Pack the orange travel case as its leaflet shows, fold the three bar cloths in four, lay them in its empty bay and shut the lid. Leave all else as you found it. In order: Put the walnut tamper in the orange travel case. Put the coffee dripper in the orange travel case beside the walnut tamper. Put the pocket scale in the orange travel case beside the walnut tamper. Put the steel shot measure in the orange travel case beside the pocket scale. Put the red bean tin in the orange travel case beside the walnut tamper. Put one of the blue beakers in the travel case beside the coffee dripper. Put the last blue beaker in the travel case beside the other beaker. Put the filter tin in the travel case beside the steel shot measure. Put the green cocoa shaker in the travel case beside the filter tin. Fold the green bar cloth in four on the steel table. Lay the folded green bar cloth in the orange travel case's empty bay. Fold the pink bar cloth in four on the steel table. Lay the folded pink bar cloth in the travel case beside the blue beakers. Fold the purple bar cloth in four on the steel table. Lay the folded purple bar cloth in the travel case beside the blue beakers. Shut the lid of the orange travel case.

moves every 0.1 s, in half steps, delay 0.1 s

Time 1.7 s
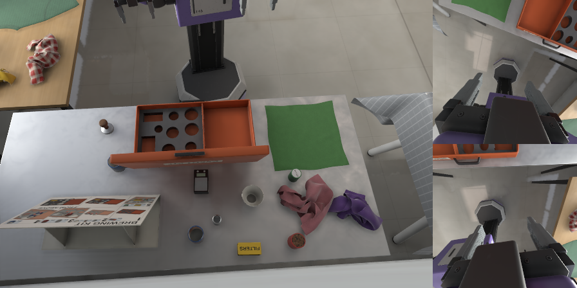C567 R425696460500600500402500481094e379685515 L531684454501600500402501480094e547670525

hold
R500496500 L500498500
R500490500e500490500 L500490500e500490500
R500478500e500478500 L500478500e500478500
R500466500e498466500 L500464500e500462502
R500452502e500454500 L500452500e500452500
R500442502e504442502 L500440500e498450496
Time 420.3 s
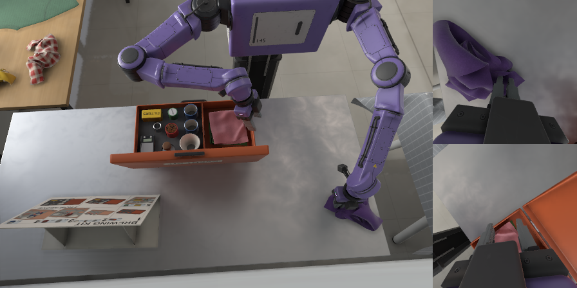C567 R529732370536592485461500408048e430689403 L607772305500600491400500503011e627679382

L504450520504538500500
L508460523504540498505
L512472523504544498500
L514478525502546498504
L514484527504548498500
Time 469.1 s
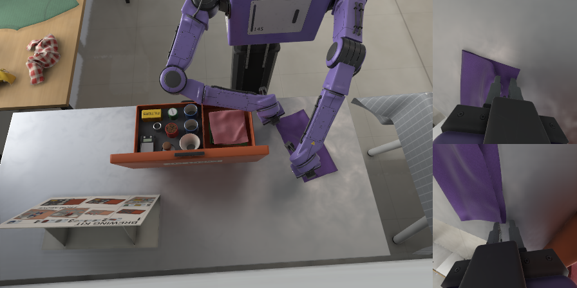C567 R555774395530593523414537465020e458709400 L582774336530595510412532464021e592676395

R486480493494502506500 L482480497496500506500
R488476493492502505500 L484476499496500506500
R492474495491502507500 L488472499493502508500
R498472496491502507500 L492470499495502508500
R502472496493502508500 L496470502495500508500
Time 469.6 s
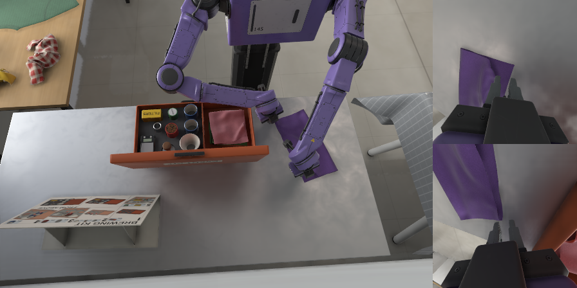C567 R553769393527595517412531464020e456705399 L579769335527596506411527464021e593670396

R506472496493500508500e513484487 L500470504495500508500
R510472499493500508500e517486487 L502472506495500508500
R514472499493500508500e521486486 L505472508495500508500
R516472501493502508500e525482482 L507472511495500508500
R516474499493502508500e525482482 L509472511495500508500
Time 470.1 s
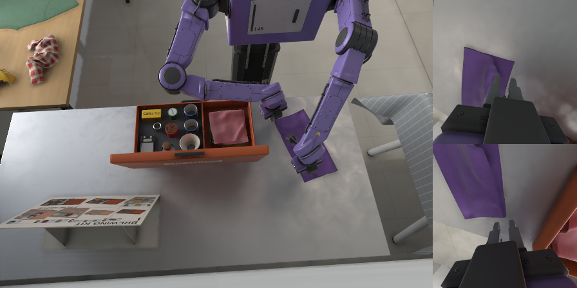C567 R555763393522597512411525463020e460701396 L579763337521598503410521462021e596660397

R516474499493500508500 L507472511495500508500
R516474499493500508500 L507472509495500508500e525460508
R516474499493500508500 L505474510495500508500e525462508
R514476501495500508500 L507476511496502506500
R514478499496500506500 L505480508496500506500
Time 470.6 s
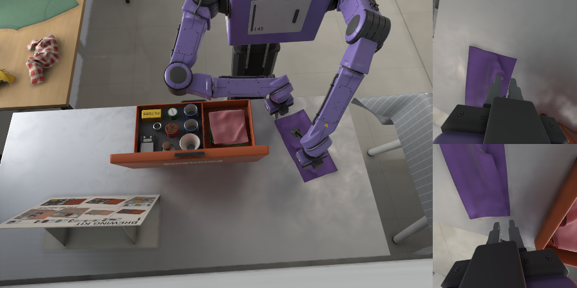C567 R558758393517598507409518462020e465697393 L581758339516599499409515462021e600652399

R510482501498500506500 L504484506
R508488501 L504488504498500504500
R504492500498500502500 L502492502
hold
hold
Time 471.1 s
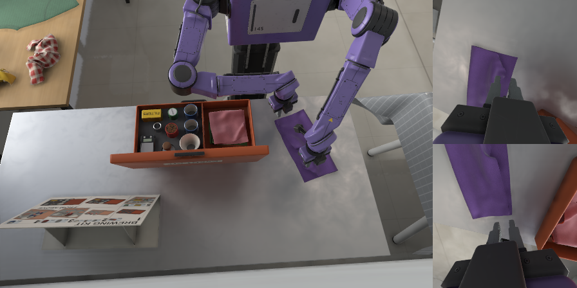C567 R560755393514599506409515462020e468694391 L581756340514599497408512462021e602648400

R500500500
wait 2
R500500498500498500503 L504500502500504500503
R500500496498492502507 L508500507500510502507
R501498492496486502500 L513498509500516502500
R501498490494480502503e506508500 L519498511500524504503
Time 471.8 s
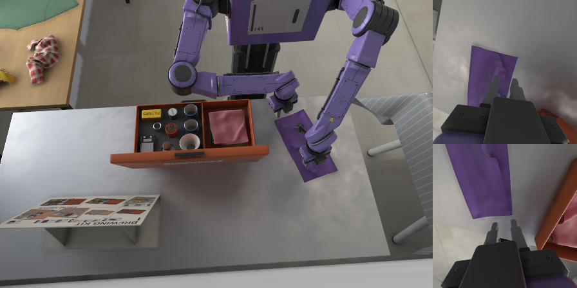C567 R560755392514599505410515460027e468694391 L582756340513599497407512465028e603647400

R501498486494472502500 L527496516500530504500
R501498484492468501503 L533498521500536506503
R502498480492464501500 L534498523500540506500
R502498480492464501504 L534498523500540506504
R502498480492462503500 L534496525500542506500
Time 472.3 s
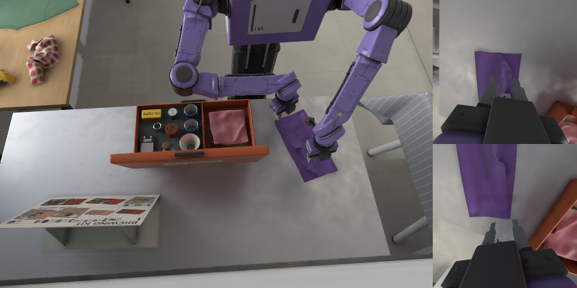C567 R560755389512599503420512441037e470695391 L588755344509599494401508487038e612643402

R502498480490462503503e508504499 L534496523498542506503
R502498480490462501500e508508501 L534496525498542506500
R504498480490464501504e506508500 L534498525500540506504
R502498480492464501500e504506500 L534496525500540506500
R502498480492464501500e508502499 L534498525500540506500
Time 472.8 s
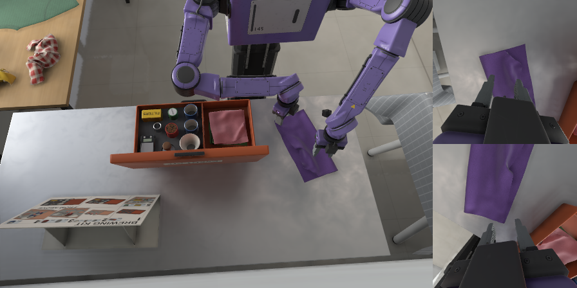C567 R560755385510599500438506422044e471696391 L595755349502600491401504516045e624640405

R504498478492462501500e508502499 L532500525500542506500
R506500476492462501500e510504499 L526500526500542504500
R508502475494462502500e512506499 L520504528500542504500
R510506473496462502500e516510499 L514506529500542502500
R514508471496462502500e520514500 L506510533500542500500
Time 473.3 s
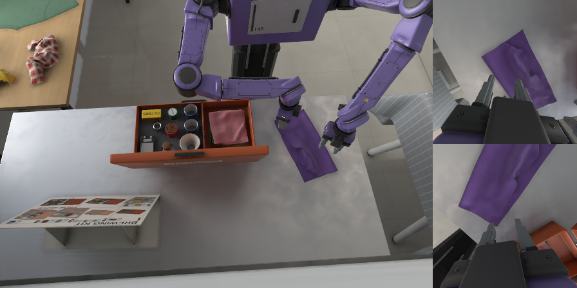C567 R561755380510599497461501408044e473697390 L600755354496600491411500545045e636641409

R517510467498462502500 L499510534502542500500
R519512465498462500500 L497512536502540500500
R519512465500462500500 L497512536502540500500e526510506
R519512465500462500500 L497514536500542498500e524510506
R519512463500462502500 L495514536500542498500
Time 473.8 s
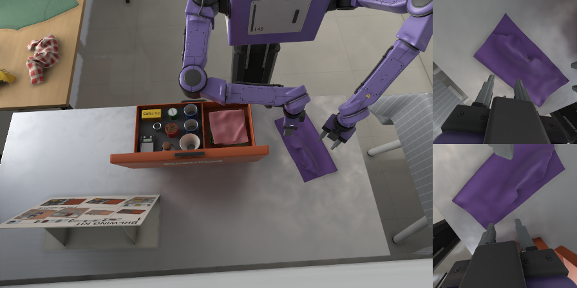C567 R565757374509600499488500401044e478699390 L600757361493600494427499569045e641643411

R519512463498462502500 L495514536500542498500
R519514465498462502500e534516503 L495516534500540498500
R519522465498462502500 L494522532502540498500
R519530467500464502500 L494530528502538498500
R518534471500468502500 L492534523502532498500
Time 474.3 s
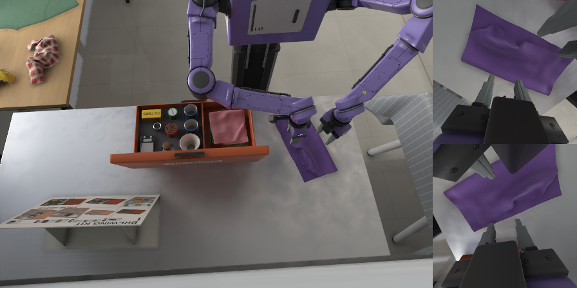C567 R569760366508600501515500401044e486702391 L599761368493600496451500587045e643645410

R516534475500472502500 L494534520500526498500
R513532483498476502500 L495532514500520498500
R509530487498482502500 L495526510500514498500
R504522494 L498518506
hold
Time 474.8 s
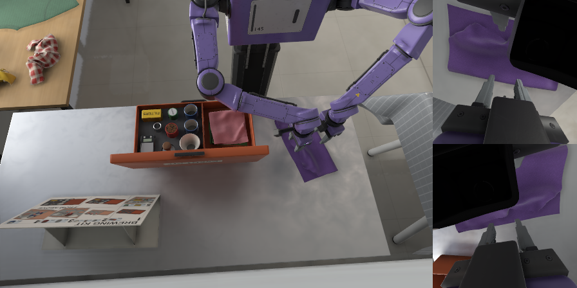C567 R572767362506600502533500405044e491704392 L598767372494600498466500594045e642648408

hold
R500500500
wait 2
R502504500500500498500 L498504500
R504508502 L498508500
R506514504500500496500e500516506 L498516502
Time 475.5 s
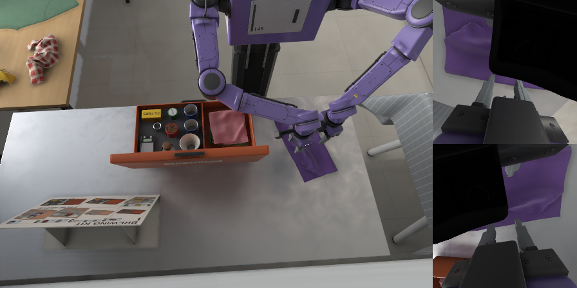C567 R572768362506600502533500406044e492705392 L598768372494600498466500594045e641649407

R508518507502500496500 L500520502
R508522507502500494500 L500524504
R506524504 L500524502e499518492
R504526502 L500524502
R502524502500500498500 L500524502
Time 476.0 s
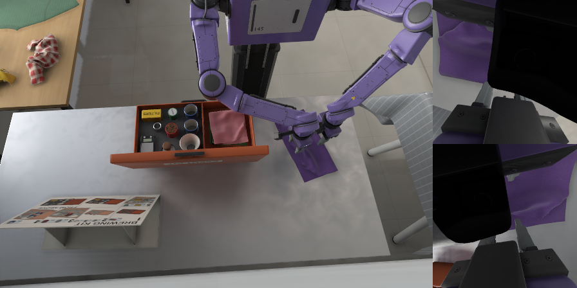C567 R574772363509600503533500406044e492708393 L598773372494600498466500594045e640652406

R502522502 L500520502
R500516500 L500516500
R500510500
hold
L500502500
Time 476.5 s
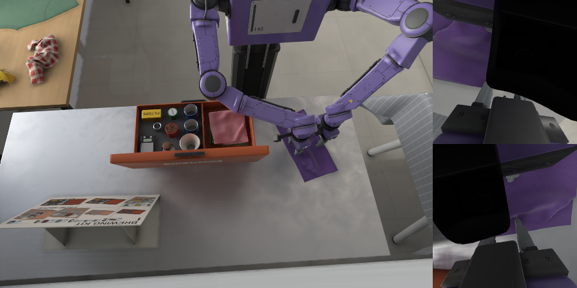C567 R574776363510599503533500406044e492709394 L598776372494600498466500594045e639654404

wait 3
R500502500 L500502500
R500504500 L500504500
R500508500
R502510500 L500506500
R502510500
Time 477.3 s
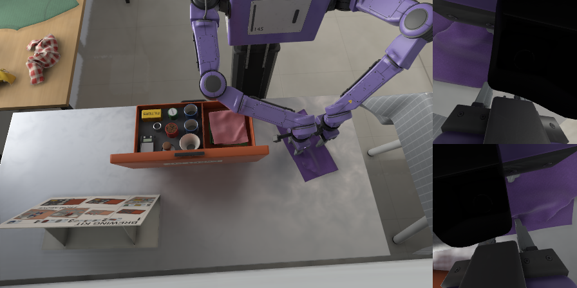C567 R574777363510599503533500406044e492709394 L598777372494600498466500594045e639654404

R502510500
R500510500 L500504500
L500504500
R500508502500500500494 L500506500500500500494
L500506502
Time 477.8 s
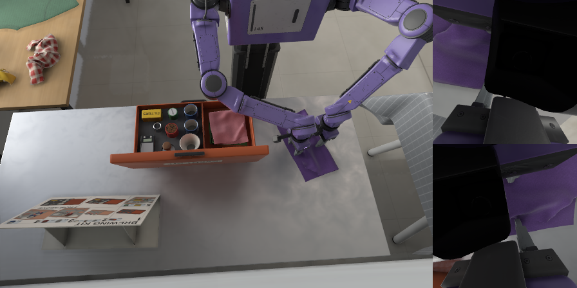C567 R574777363510599503534500406042e493709394 L597777372494600498466500594041e639654404

R500508504500500500494 L500506502500500500493
L498504504
R498508506500500500493 L498504504502500500494
R498508506 L498506506
R498508506500500500494 L500506504500500500493
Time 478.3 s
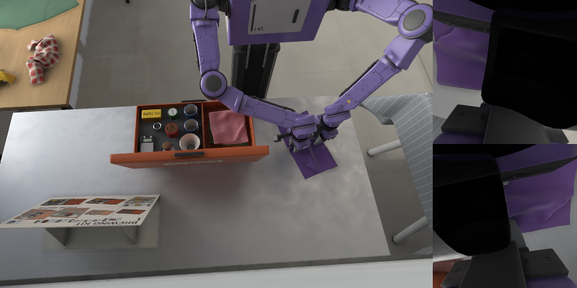C567 R574777364510600503534500406025e492709394 L597777373494600498466500594026e638654404

L500506506
R498508504500500500494 L500506504500500500494
R496508504 L500506504
R496508504502500500496 L500508504502500500495
R496508504 L500506506
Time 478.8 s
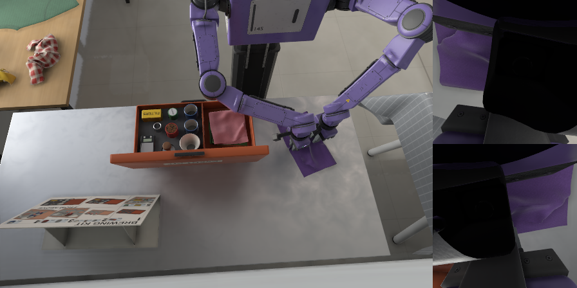C567 R574777365510599503534499406009e492709394 L597777374495600498466500594009e638654404

R496508504500502500497 L500506506500500500497
R496510504500502500500 L500508506
R498508504500500500497 L500508504500500500497
hold
L502506502
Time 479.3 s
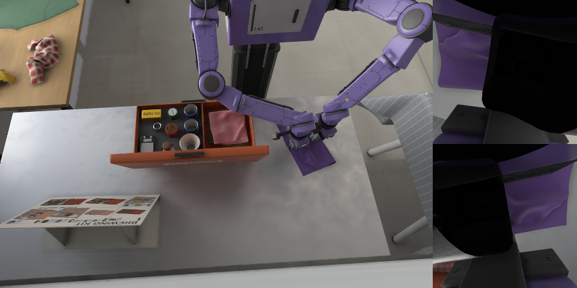C567 R574777366510599503534499406003e491709394 L596777375495600498466500594002e637653403

R498508500
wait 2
R498502500 L502500500
R498494500 L500490500502500502500
R498480500500500502500 L500478500500498502500
R498466500 L500462500500498504500
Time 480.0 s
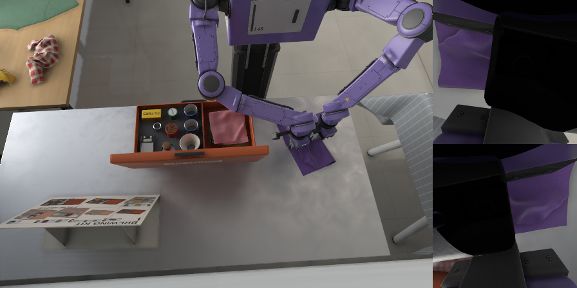C567 R573777366510599503534500406003e491709394 L596777375494600498466499594002e638653404

R498450502500498504500 L500450502
R498440502e497474490 L500440502500498504500
R500434502e497472490 L500434502
R500432502e495472490 L500432502500498502500
R500432502e497468488 L500432502
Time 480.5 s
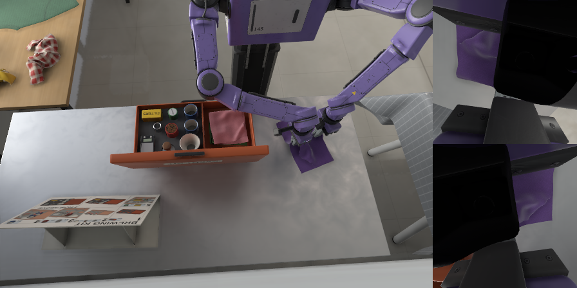C567 R573766366508600503535500406003e490703391 L597766375492600498465499594002e643645410

R498432504e495466488 L500432504
R498432506e493466489 L498432504
R498432506e493464489 L498432506
R496432506e495464490 L498434504
R496432506e491464491 L496434506500502498500
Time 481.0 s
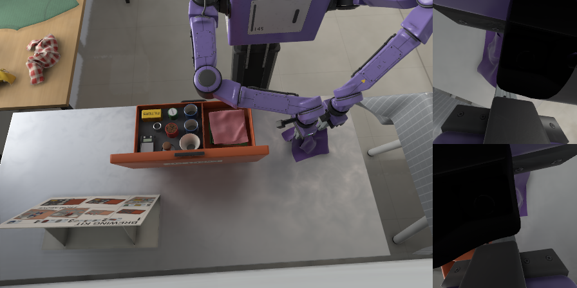C567 R573752367508600503535500406003e488696389 L596752376492600497465499594002e647638418

R492434505500502502500e491460491 L494434504
R490436505e488464493 L492434503500504500500
R490440505500504500500 L492440503
R492448505 L492448503500504500500
R494460506 L494460502
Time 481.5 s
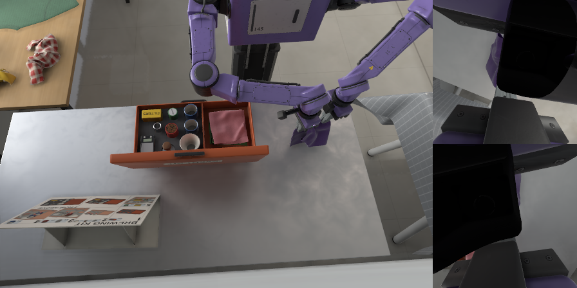C567 R571739368508600503533500406003e486689388 L595739376492600497466500594002e649633424

R494470502 L496470502
R496484502
R498492500 L498492500
hold
R500500500500502502500
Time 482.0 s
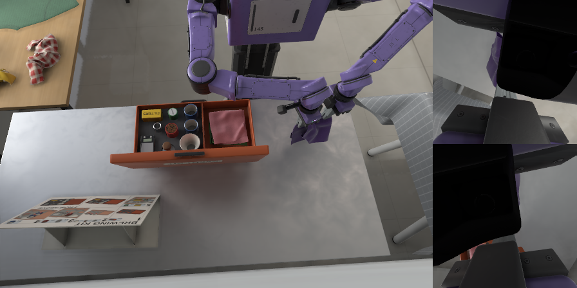C567 R570734369508600503533500406003e485686387 L594734377492600498467500594002e649632426

hold
hold
R500500500500500500500
hold
hold
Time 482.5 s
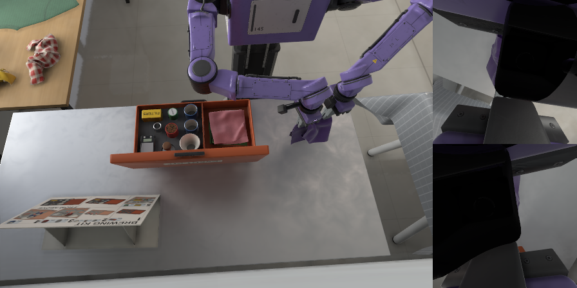C567 R571734368507600503532500405003e485686387 L594734377492600498467500594002e649632426

hold
hold
hold
hold
hold
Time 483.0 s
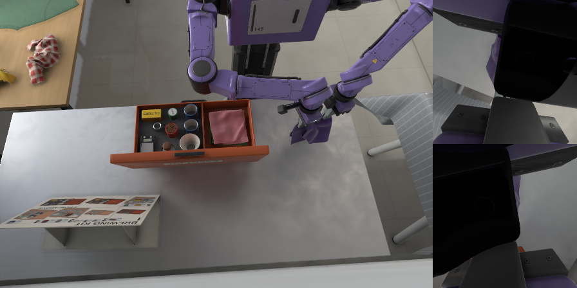C567 R571734368507600503532500405003e485686387 L594734377492600498467500594002e649632426

hold
hold
R482480555e470490502 L482480557e506482529
R469466592e452482502 L471466592
R487482539e480490500 L487482539
R511506465e524510500 L513508463
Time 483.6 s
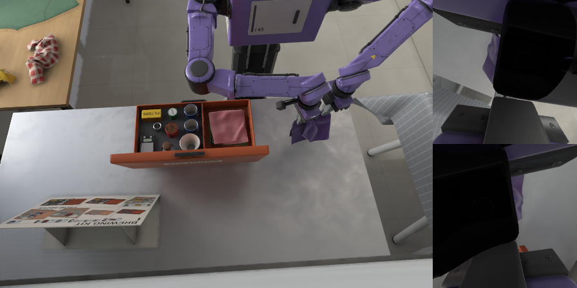C567 R568731376508600502532499405003e480684387 L591731384492600497467500594002e649628431

R508506477e514506499 L508508477
R489492533e476492502 L491494533
R492498523e482494501 L494496526
R506512472e520510500 L508510473
R517522441e538520499 L519522441
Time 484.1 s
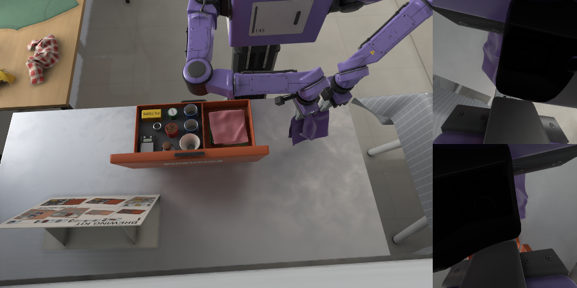C567 R568731376507600503532500405003e482685387 L592731384492600497467500594002e649629429

L518522443
R513514467
L505504490
hold
hold
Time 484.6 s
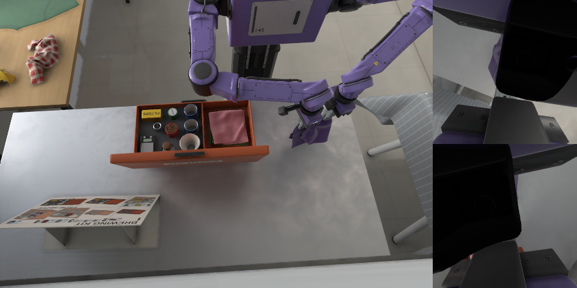C567 R571735368507600503532501405003e485687387 L595734376492600498467499594002e649632426

hold
hold
hold
hold
R500500500 L500500500
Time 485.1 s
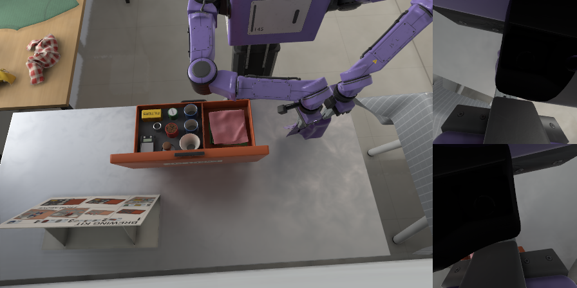C567 R571734368507600503532500405003e485687387 L594734376492600498467499594002e649632426

hold
hold
hold
hold
hold
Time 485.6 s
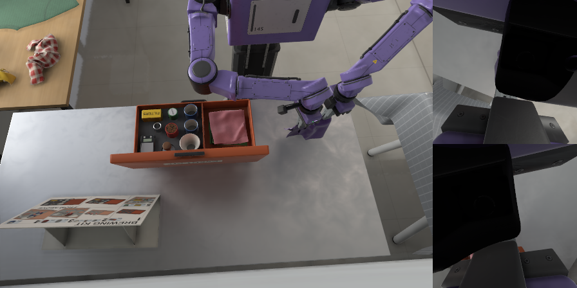C567 R571734368507600503532500405003e485687387 L594734376492600498467500594002e649633425

hold
hold
hold
hold
hold
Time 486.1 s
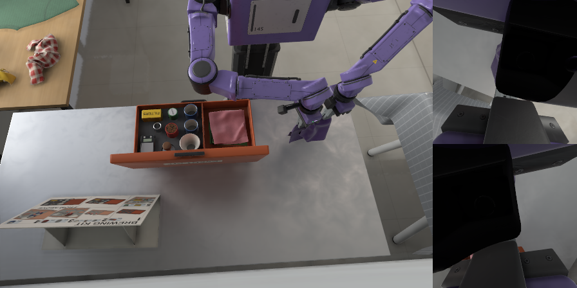C567 R571734368507600503532500405003e485687387 L594734376492600498467500594002e649633425

hold
hold
hold
hold
hold
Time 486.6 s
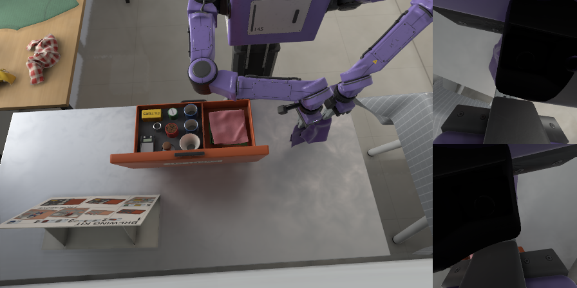C567 R571734368507600503532500405003e485687387 L594734376492600498467500594002e649633425

hold
hold
hold
hold
hold
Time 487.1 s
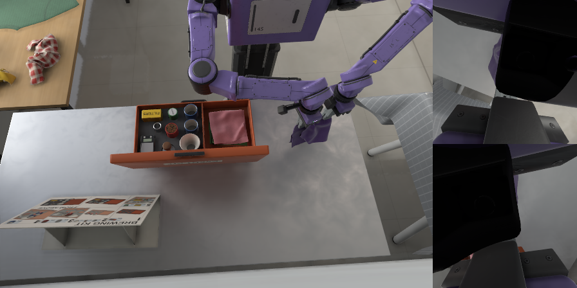C567 R571734368507600503532500405003e485687387 L594734376492600498467500594002e649633425

hold
hold
hold
hold
hold
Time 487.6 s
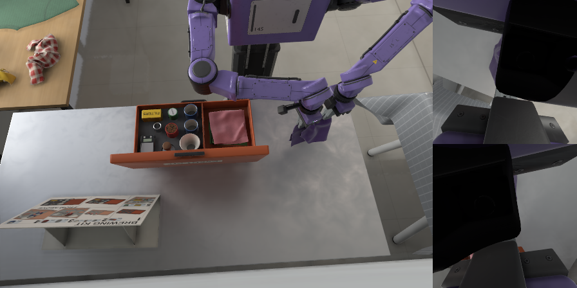C567 R571734368507600503532500405003e485687387 L594734376492600498467500594002e649633425

hold
hold
hold
hold
hold
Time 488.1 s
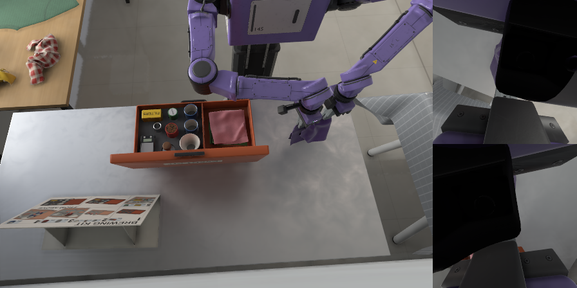C567 R571734368507600503532500405003e485687387 L594734376492600498467500594002e649633425

hold
hold
hold
hold
hold
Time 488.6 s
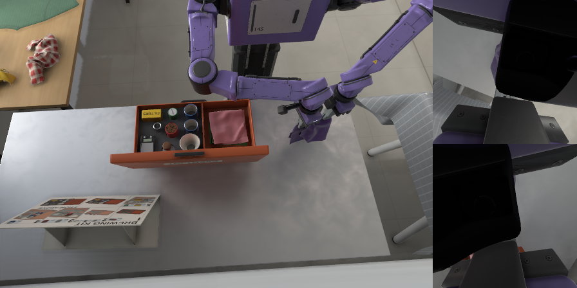C567 R571734368507600503532500405003e485687387 L594734376492600498467500594002e649633425

hold
hold
hold
hold
R484384549e476428496 L484384549
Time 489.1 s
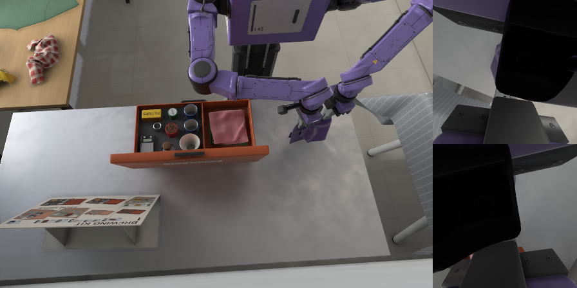C567 R571734368507600503532500405003e485687387 L594734376492600498467500594002e649633425

R471282590e462356503 L471282590
R487336543e488398499 L485336543
R516504451 L518506453
R518552445 L518552447
R493464514504500500500e486468505 L495464516e518502527
